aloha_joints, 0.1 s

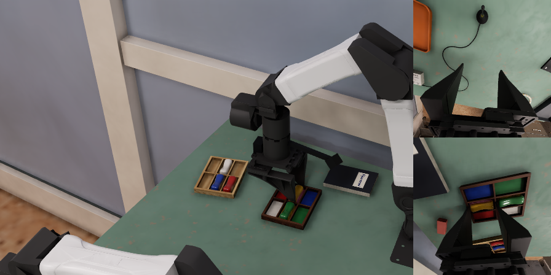R joints -1 12 113 55 90 -2, 325 -306 27, 0 1 -100, -2 100 1, 53. L joints 0 28 72 83 90 2, 398 296 114, -5 0 -100, -3 100 0, 75. Camera -78 725 1002, 41 -69 -60, -89 -45 -9
[0.006, 0.484, 1.260, 1.448, 1.567, 0.032, 1.00, -0.018, 0.207, 1.978, 0.958, 1.565, -0.038, 0.70]

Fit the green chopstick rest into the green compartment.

[0.006, 0.484, 1.260, 1.448, 1.567, 0.032, 1.00, -0.009, 0.201, 1.956, 0.989, 1.566, -0.021, 0.85]
